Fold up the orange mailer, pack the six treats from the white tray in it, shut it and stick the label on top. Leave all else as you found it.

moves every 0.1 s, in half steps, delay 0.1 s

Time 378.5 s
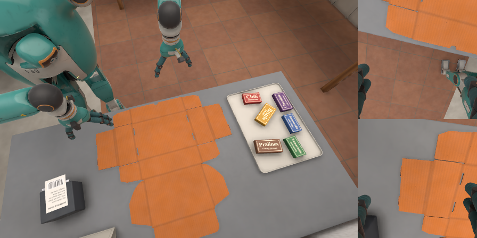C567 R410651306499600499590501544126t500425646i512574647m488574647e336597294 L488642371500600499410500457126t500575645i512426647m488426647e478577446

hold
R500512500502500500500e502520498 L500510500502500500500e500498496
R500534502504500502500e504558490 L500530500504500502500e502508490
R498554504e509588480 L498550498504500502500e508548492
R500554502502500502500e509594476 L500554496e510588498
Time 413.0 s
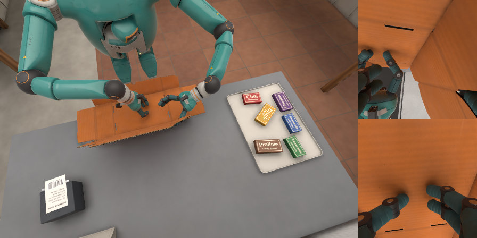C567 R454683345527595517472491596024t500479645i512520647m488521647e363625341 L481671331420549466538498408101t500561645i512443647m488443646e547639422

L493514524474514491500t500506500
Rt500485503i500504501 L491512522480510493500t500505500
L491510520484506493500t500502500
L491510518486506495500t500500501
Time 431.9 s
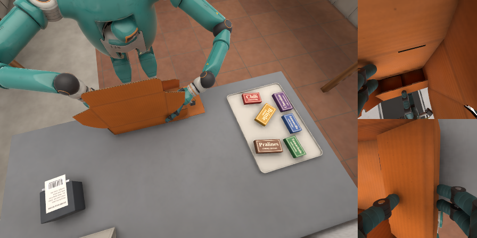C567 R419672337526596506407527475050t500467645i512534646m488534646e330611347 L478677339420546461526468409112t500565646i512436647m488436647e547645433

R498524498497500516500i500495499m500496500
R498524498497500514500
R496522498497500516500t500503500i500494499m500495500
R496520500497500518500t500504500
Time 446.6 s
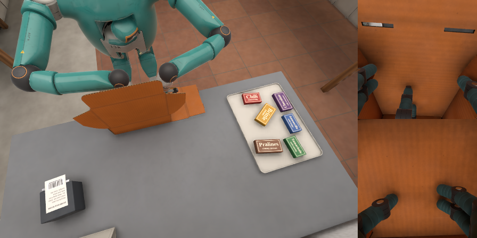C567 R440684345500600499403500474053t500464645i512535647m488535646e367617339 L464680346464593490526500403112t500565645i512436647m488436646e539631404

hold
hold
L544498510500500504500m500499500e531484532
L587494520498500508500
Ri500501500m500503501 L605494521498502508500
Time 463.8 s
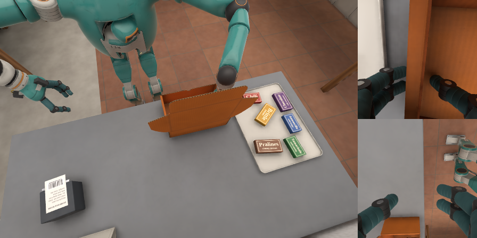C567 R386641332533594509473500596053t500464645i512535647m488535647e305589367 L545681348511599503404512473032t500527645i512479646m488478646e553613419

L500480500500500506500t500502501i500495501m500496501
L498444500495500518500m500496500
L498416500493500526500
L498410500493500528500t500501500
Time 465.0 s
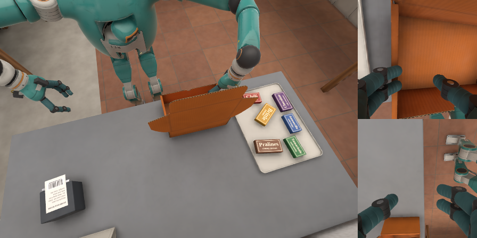C567 R386641332533594509473500596053t500464645i512535647m488535647e305589367 L538661346477597493406476474041t500531646i512473646m488472646e556607425

Li500495502m500496502
Li500494502m500495502
Li500493502m500493503
R480500495500504494500t500508500i500492500m500491500 L498502502i500492503
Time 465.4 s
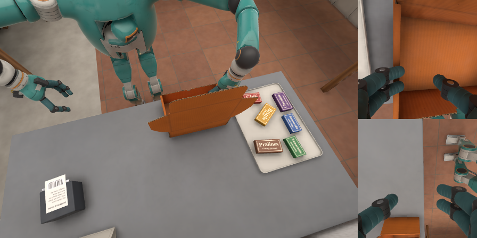C567 R386641332533594509473500596053t500464645i512535647m488535647e305589367 L538662346478597493406477474039t500531646i512475645m488474645e556607425

R444500491503512484500t500503500i500498500m500498500 L496468504502500502500i500491503m500492503
R420500490503518478500t500513497i500490498m500490498 L485442513498500496500t500508500i500484502m500485502
R412498492501520476500t500505500i500495500m500495500 L467436528495500486500t500516499i500483499m500483499
R410500494501520474500i500495500 L452448542495500480500t500522500i500481499m500481499
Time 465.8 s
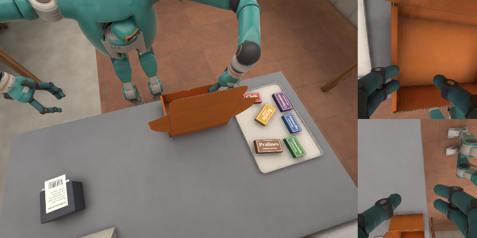C567 R376641330542590507481501598042t500471645i512530646m488529646e298585378 L536656347479597493406478474050t500532646i512465648m488465648e557604426

R412502492503520474500t500501502i500496501m500497501 L446456545495498478500i500488499m500487499
R412502490503520476500t500509498i500493498m500492498 L442458547495498478500e503464520
R412502490501520476500t500502500i500498500m500498500 L440458549495498478500e500466510
R432502493501516480500 L454470538497500482500
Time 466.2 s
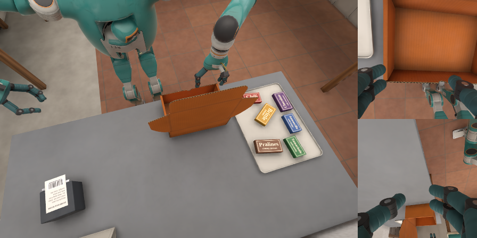C567 R357641328560580501497501600029t500477645i512523646m488523646e294575394 L525645357496599488404493474088t500553646i512448647m488448647e558596432

R468502496 L479486517498500492500
hold
hold
hold
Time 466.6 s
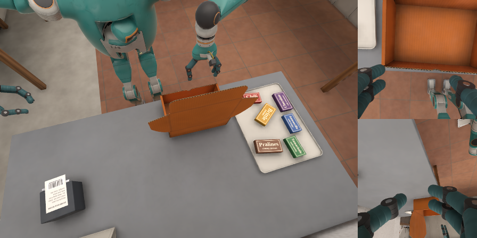C567 R348641327566575497505500600029t500476645i512523646m488523647e293573397 L519641362504599486404500474090t500554646i512447647m488447647e558593432

hold
hold
B500502500
B501505499
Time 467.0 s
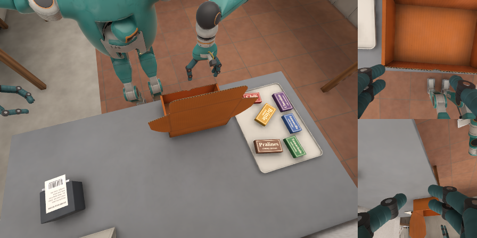C567 R348641327566575497504500600029t500476645i512523646m488523647e293573397 L519641362504599486404500474090t500554646i512447647m488447647e558593432

B502509498
B503512498
B504515498
B505519497
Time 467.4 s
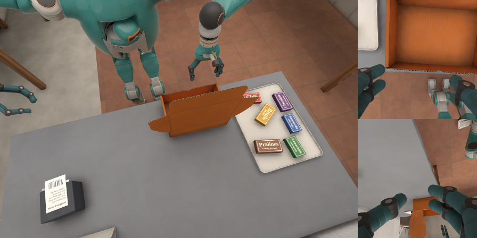C567 R351641327566575497505500600029t500476645i512523646m488523647e297573398 L522641362504599486403500474090t500554646i512447647m488447647e561593432

B506522496
B507524495
B508527495
L500500500 B508530495
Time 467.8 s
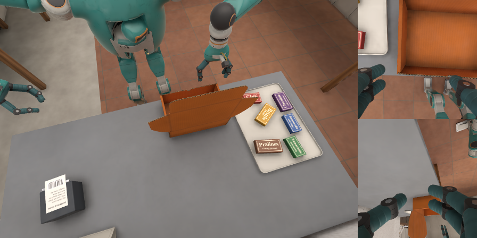C567 R360641328566575496506500600029t500476645i512523646m488523647e306573399 L531641361503599486403500475090t500554646i512447647m488447647e570593430

B508532495
B509533494
B510535494
B510536494
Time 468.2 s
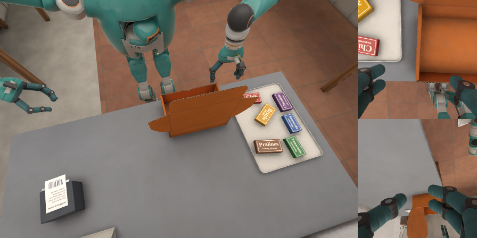C567 R372641329566575495508500600029t500476645i512523646m488523647e319573401 L544641359503599486403500477090t500554646i512447647m488447647e584593428

B510537493
B510538493
B510539493
B510539493
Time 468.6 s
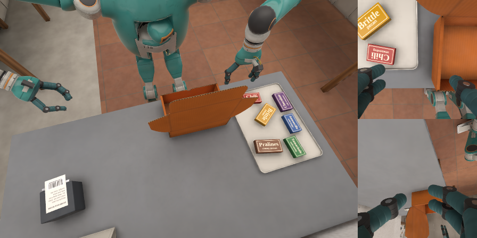C567 R386641330566575493510500600029t500476645i512523646m488523647e335573403 L559641357503599486402500479090t500554646i512447647m488447647e601593424

B510538493
B510537494
B510536494
B510535494
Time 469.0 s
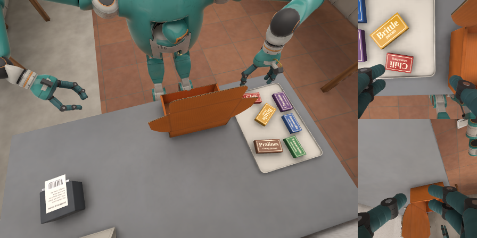C567 R401641331566575492512500599029t500476645i512523646m488523647e351573405 L574641354503599486402500481090t500554646i512447647m488447647e618593421

B509534494
B508532494
B508529495
B508527495
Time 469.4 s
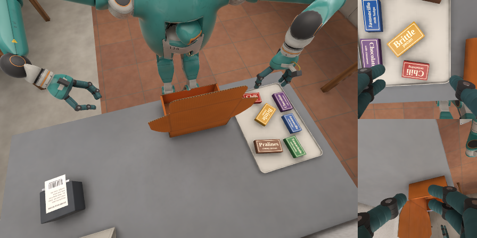C567 R415641331566575491514500599029t500476645i512523646m488523647e366573407 L588641351502599486402500483090t500554646i512447647m488447647e633593417

B507525496
B506522496
B505518497
B504515497
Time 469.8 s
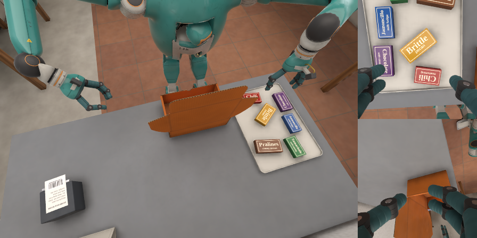C567 R425641331566575490515500599029t500476645i512523646m488523647e377573407 L598641349502599486401500484090t500554646i512447647m488447647e644593414

B503512498
B502509498
B501505499
hold
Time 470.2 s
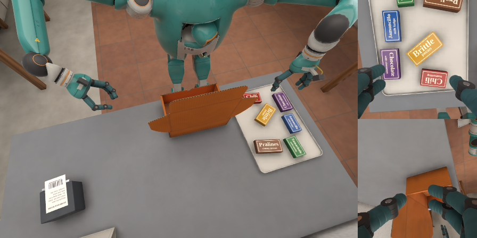C567 R429641331565575489516500599029t500476645i512523646m488523647e382573408 L603641347502599486401500485090t500554646i512447647m488447647e649593413

hold
hold
hold
hold
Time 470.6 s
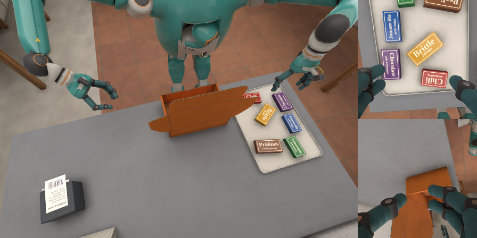C567 R429641331566575489516500599029t500476645i512523646m488523647e383573408 L603641347502599486401500485090t500554646i512447647m488447647e649593413

hold
hold
L497506482500486500500t500497500i500503500m500504500
L494512466500470500500t500493500
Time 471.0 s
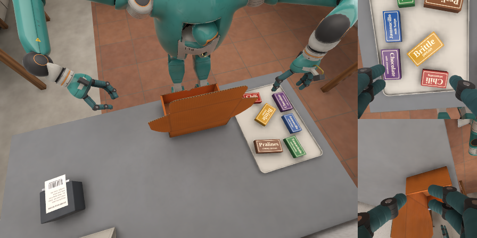C567 R430641331566575489516500599029t500476645i512523646m488523647e383573408 L603641347502599486401500483090t500554646i512447647m488447647e649593413

L492516460500464500500t500497500m500502500
L494516460500464500500t500495500i500504500m500503500
L492514460500466500500t500488499i500509500m500509500
L492514460500466498500t500500499i500502500m500502500
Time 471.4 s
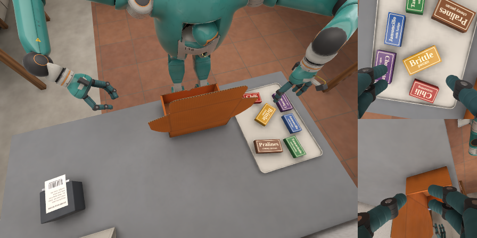C567 R430641331565575489516500599029t500476645i512523646m488523647e383573408 L602644338505599487409500458079t500548646i512452647m488451647e646597404

L494516460500466498500t500505500i500497500m500498500
L494514458498466500500
L494514460498466500500
L492514460500466500500
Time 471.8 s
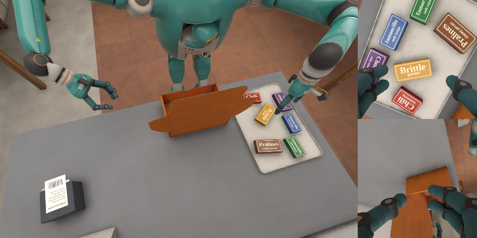C567 R430641331565575489516500599029t500476645i512523646m488523647e383573408 L601648329509599489423500436081t500550646i512451647m488452647e641601395

L492514460500466500500m500499500
L494516460498464498500
L494516460498464498500
L492514460500466500500
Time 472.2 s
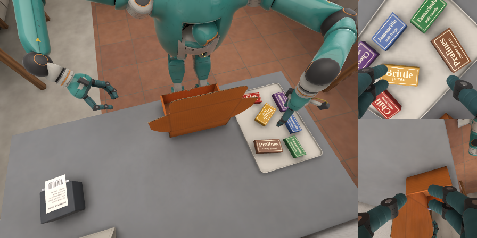C567 R430641331565575489516500599029t500476645i512523646m488523647e383573408 L599651320512599492443500418082t500550646i512451647m488451647e635604387

L492514460500466500500
L494514460498466500500
L494514460498466500500
L494514460500466500500
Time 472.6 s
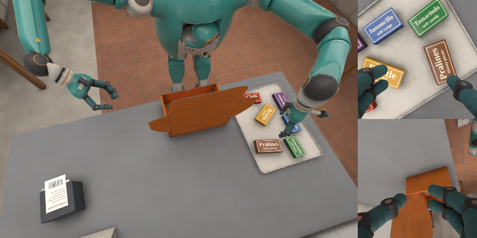C567 R430641331565575489516500599029t500476645i512523646m488523647e383573408 L598654311513599495467500406082t500550646i512451647m488451647e627606379

L492516460500466498500
L492514460498466498500
L494514460498466500500
L496514462500468500500
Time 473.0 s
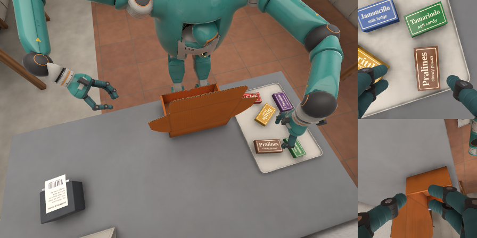C567 R430641331565575489516500599029t500476645i512523646m488523647e383573408 L596657302514599499493500400082t500550646i512451647m488451647e618607372

L497508476500480500500
hold
hold
hold
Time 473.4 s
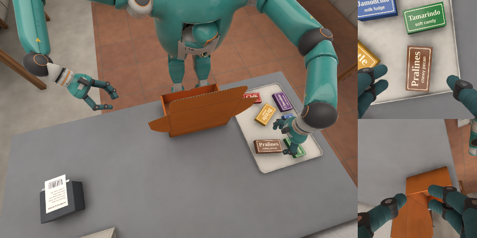C567 R430641331565575489516500599029t500476645i512523646m488523647e383573408 L596659298514599501505501400082t500550646i512451647m488451647e611607368

L492542496498502500500t500496500i500503500m500504500
L486582493500504500500t500495500i500504500
L488594495i500504500m500504500
L494578498498502500500i500502500
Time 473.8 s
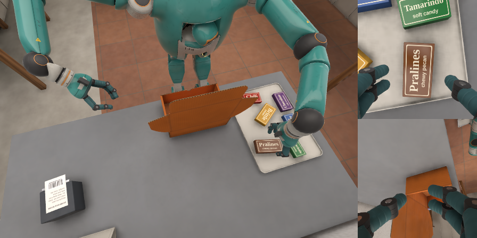C567 R430641331565575489516500599029t500476645i512523646m488523647e383573408 L594670297513599501503501400076t500546646i512453647m488454647e610612368

L498564500t500490499i500508499m500508499
L500546500t500501500i500502500m500502500
L502524500t500502500m500499500
hold
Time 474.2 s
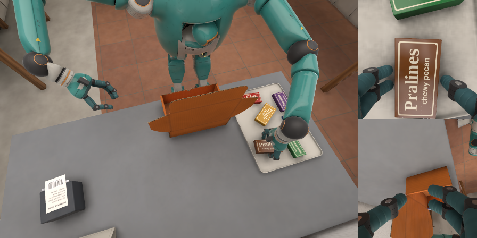C567 R430641331565575489516500599029t500476645i512523646m488523647e383573408 L593683297514599500503500400068t500543645i512458647m488458646e608618368

hold
Lt500496500i500504500m500504500
L500502500t500488500i500512500m500512500
Lt500488500
Lt500497500i500502500m500503500
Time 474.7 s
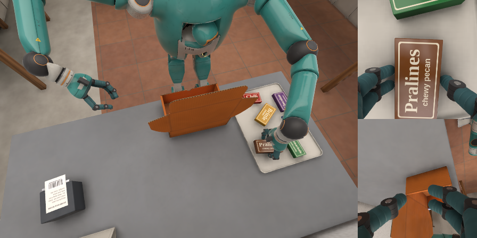C567 R430641331566575489516500599029t500476645i512523646m488523647e383573408 L594683297514599500503500400058t500538646i512463647m488462646e608619368

Lt500488497i500510498m500509499
Lt500475492i500520495m500518496
Lt500468489i500526493m500525494
Lt500470490
Lt500469490i500528493m500527494
Lm500526494
Lt500470490i500527493
L500494498
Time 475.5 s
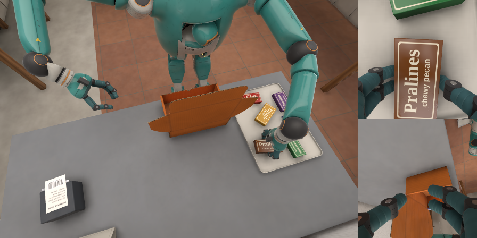C567 R430641331566575489516500599029t500476645i512523646m488523647e383573408 L594683297513599500503500400052t500534645i512465647m488465646e608619368

L500454492
L502414490500502500500
L497410512500512500500t500471491i500525493m500524494
L492434542500520500500
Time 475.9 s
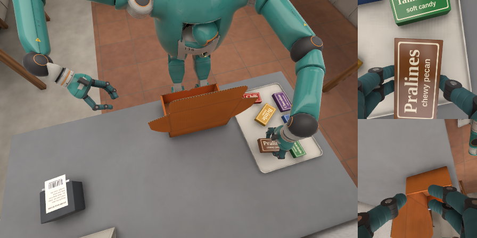C567 R430641331566575489516500599029t500476645i512523646m488523647e383573408 L594671296514599500501500400052t500534645i512465647m488465646e608614367

L491460562500528500500
L490482574502534500500
L488486576502536500500
L489480572500536500500
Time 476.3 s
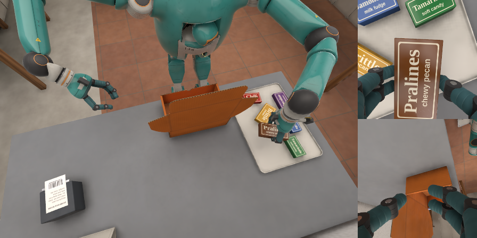C567 R430641331566575489516500599029t500476645i512523646m488523647e383573408 L591663310514599497478500402052t500534645i512465646m488465646e621610374

L489476570502536500500
L489478570502536500500
L489480570502536502500
L487482569502536502500
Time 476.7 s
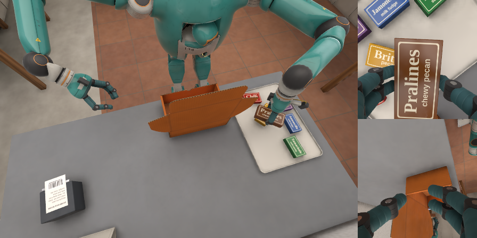C567 R430641331566575489516500599029t500476645i512523646m488523647e383573408 L589658326513599493453500412052t500534645i512465646m488465646e631608383

L481486567502536500500
L477492567502536500500
L475496569502536500500
L471496567502536500500
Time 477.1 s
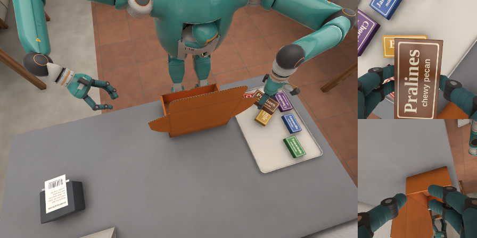C567 R430641331566575489516500599029t500476645i512523646m488523647e383573408 L584656341510599490430500428052t500534645i512465646m488465646e638606390

L459496560502536500500
L448496550502536502500
L438494537500538502500
L431494525500536500500
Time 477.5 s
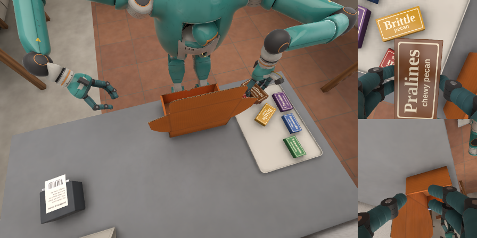C567 R430641331566575489516500599029t500476645i512523646m488523647e383573408 L575655353507599488413500450052t500534645i512465646m488465646e639606391

L427496511502534500500
L422496498502530500500
L415494486500520500500e433498439
L407492479500510500500e423476436
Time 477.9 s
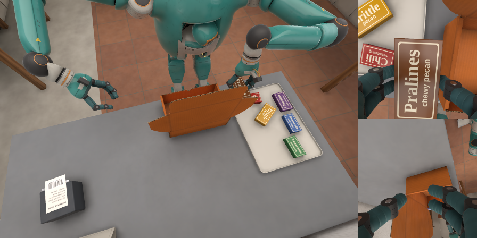C567 R430641331565575489516500599029t500476645i512523646m488523647e383573408 L558654355504599487404500473052t500534645i512465646m488465646e629608381

L403492475e415474438
L401494475500502502500
L399492475
L399490475
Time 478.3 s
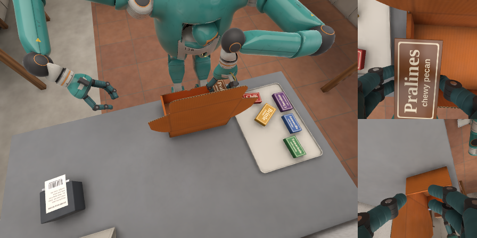C567 R430641331565575489516500599029t500476645i512523646m488523647e383574408 L536652349503599487403500476052t500534645i512465646m488465646e610604367

L399492475
L399492475
L399492477
L407494479
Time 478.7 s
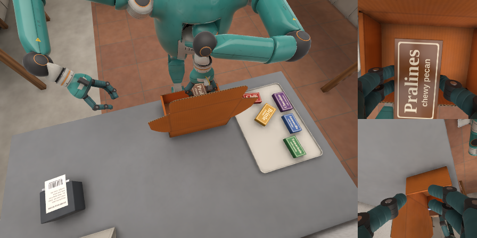C567 R430641331565575489516500599029t500476645i512523646m488523647e383573408 L514651344504599487403500476052t500534645i512465646m488465646e588603360

L445496487
L482498495
hold
hold
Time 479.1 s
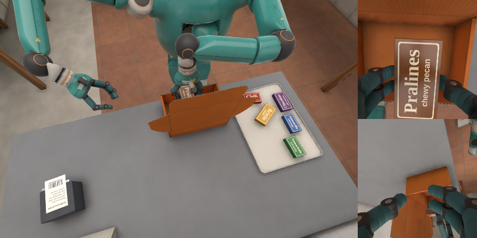C567 R430641331565575489516500599029t500476645i512523646m488523647e383573408 L504650341503599487403500476052t500534645i512465646m488465646e575602358

hold
hold
L477530479
L460564462
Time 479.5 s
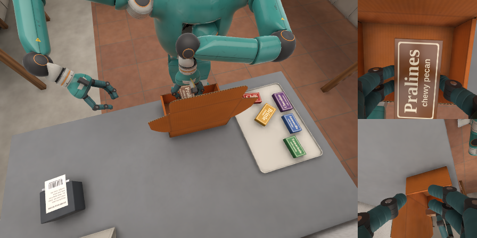C567 R430641331565575489516500599029t500476645i512523646m488523647e383574408 L503651341503599486403499476052t500534645i512465646m488465646e575602358

L469584474500502500500
L490592494
L502596502
L502590502
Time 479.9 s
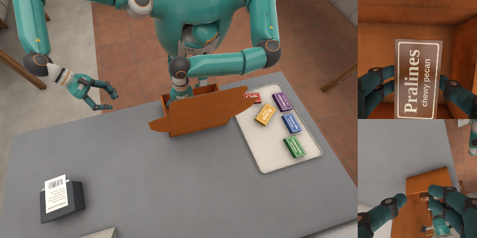C567 R430641331565575489516500599029t500476645i512523646m488523647e383574408 L498670336503599487403500477052t500534645i512465646m488465646e569610359

L500568500
L500544500
L500520500
hold
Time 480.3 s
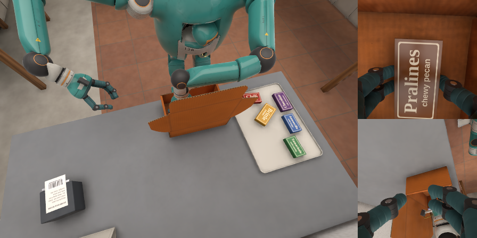C567 R430641331565575489516500599029t500476645i512523646m488523647e383573408 L498683336503599487403500477052t500534645i512465646m488465646e569619360

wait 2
L500500500t500485497i500513498m500512498
Lt500501500i500501500m500501500
Lt500501500i500499500m500499500
Lt500502500i500497500m500497500
Lt500502500i500496500m500496500
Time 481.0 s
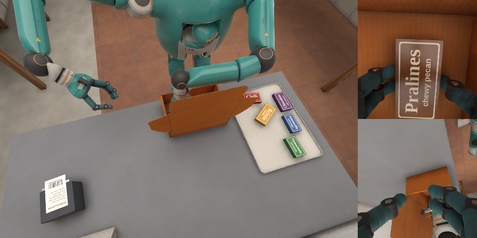C567 R430641331565575489516500599029t500476645i512523646m488523647e383573408 L498683336503599486403500477055t500537645i512464647m488465646e569619360

Lt500507500i500493500m500492500
Lt500507500m500492500
Lt500505500m500495500
hold
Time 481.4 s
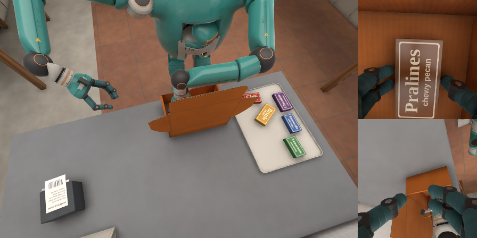C567 R430641331565575489516500599029t500476645i512523646m488523647e383574408 L498683336503599486403500477067t500543645i512458647m488458646e569619360

hold
L500476500
L498432500
L496398498
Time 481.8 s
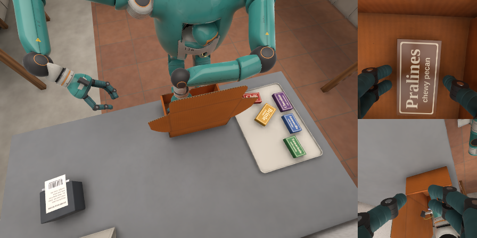C567 R430641331566575489516500599029t500476645i512523646m488523647e383574408 L498679336503599486403500477071t500544645i512457647m488456646e569618360

L494390500
L512406505
L546432510
L579462516
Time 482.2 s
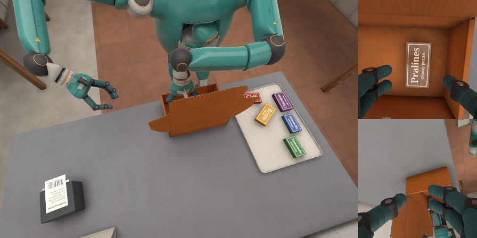C567 R429641331566575489516500599029t500476645i512523646m488523647e383573408 L500658337503599486403499477071t500544645i512457647m488456646e570606359

L599488521
L607504525
L607502525
L605498523
